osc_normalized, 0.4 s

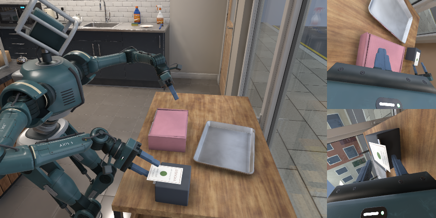R 547 -315 90, 87 -2 -49, -49 1 -87, 53. L 582 131 151, 51 -46 -73, -1 -85 53, 0. Base. Camera 681 -919 662, -13 87 -48, 99 15 0

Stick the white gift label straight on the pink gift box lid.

[0.000, 0.000, -0.001, 0.000, 0.001, -0.014, 0.76, 0.000, 0.000, 0.000, 0.000, 0.000, 0.000, 1.00, 0.000, 0.000, 0.000]
